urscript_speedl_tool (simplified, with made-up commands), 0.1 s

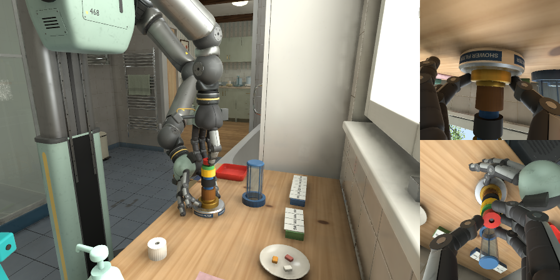R -5 223 660, 0 100 0, -42 0 91, 22, tips 0 -18 145, 23 12 145, 0 22 147, -23 13 145. L -12 350 667, 53 62 -58, 74 0 67, 52, tips 0 37 144, 23 -78 145, 0 -33 146, -23 -78 145. Base. Camera 385, 0 25 97, 100 0 0

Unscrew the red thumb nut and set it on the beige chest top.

right: speedl(in_tool([-0.004, 0.005, -0.002, 0.00, 0.00, -2.10]), a=5)
right: rq_move(240)
right: set_thumb([0.000, -0.009, 0.003])
right: set_index([0.000, 0.011, 0.002])
right: set_middle([0.000, 0.022, 0.008])
right: set_ring([0.000, 0.014, 0.003])
left: speedl(in_tool([0.000, 0.000, 0.000, 0.00, 0.00, 0.00]), a=5)
left: rq_move(179)
left: set_thumb([0.000, 0.000, 0.000])
left: set_index([0.000, 0.000, 0.000])
left: set_middle([0.000, 0.000, 0.000])
left: set_ring([0.000, 0.000, 0.000])
set_base([0.000, 0.000, 0.00])
